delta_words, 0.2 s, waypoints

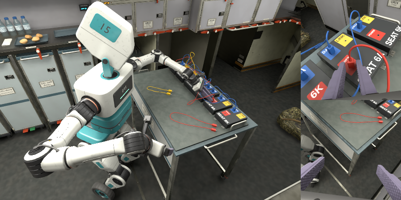R 35 662 486, 30 78 55, 88 0 -48, 128. L 457 854 1040, 71 64 -29, -38 0 -92, 26. Base. Camera 1728, 1 64 77, 100 -1 0

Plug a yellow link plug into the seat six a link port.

R right 0 tipaway 0 L left 26 up 43 away 9 tipaway 0 B500500500
